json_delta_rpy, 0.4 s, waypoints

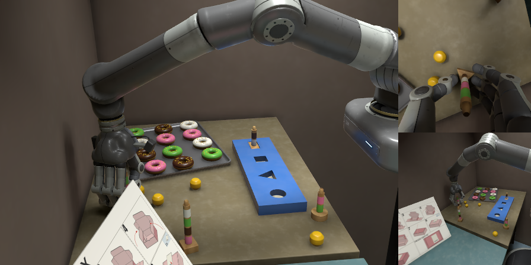R 729 27 50, -8 6 -99, 51 86 2, 30, tips 0 -27 176, 30 25 178, 0 26 178, -30 25 178. Camera 621 985 629, -7 -91 -40, -100 9 -3

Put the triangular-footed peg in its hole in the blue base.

{"arm": {"position": {"x": 0.1, "y": 0.1, "z": -0.2}, "rotation": {"roll": 0.0, "pitch": -0.1, "yaw": 0.0}, "grip": 0.03, "thumb": {"thumb_x": 0.0, "thumb_y": 12.0, "thumb_z": 0.0}, "index": {"index_x": 0.0, "index_y": -12.0, "index_z": 0.0}, "middle": {"middle_x": 0.0, "middle_y": -13.0, "middle_z": 0.0}, "ring": {"ring_x": 0.0, "ring_y": -12.0, "ring_z": 0.0}}}
